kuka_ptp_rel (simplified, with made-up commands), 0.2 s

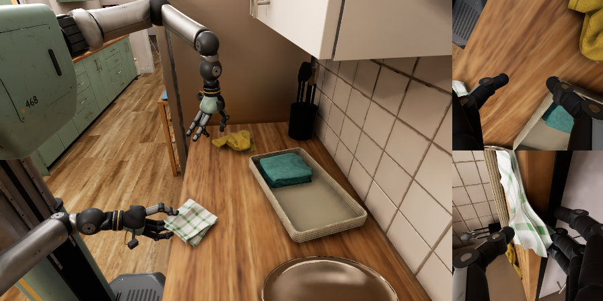R joints -4 20 -89 95 72 -9 -165, 338 11 914, 93 23 -29, -29 -6 -96, 30, tips 0 -26 145, 23 41 147, 0 22 147, -23 22 147. L joints 105 52 -118 110 -71 4 0, 484 295 1077, -1 0 -100, 83 56 -1, 48, tips 0 33 145, 23 -101 130, 0 -32 147, -23 -100 132. Torso joints 917. Base. Camera 524 -529 1524, 0 84 -55, 100 -3 -4

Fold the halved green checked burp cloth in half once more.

R: PTP_REL {A1 -0.10, A2 0.14, A3 -0.09, A4 0.72, A5 0.21, A6 -0.06, A7 -0.59}
R: GRIP(23.2)
R: SET_thumb({thumb_x 0.0, thumb_y -1.0, thumb_z -0.5})
R: SET_ring({ring_x 0.0, ring_y -1.5, ring_z -0.5})
L: PTP_REL {A1 0.02, A2 0.04, A3 0.01, A4 0.08, A5 -0.01, A6 -0.03, A7 0.04}
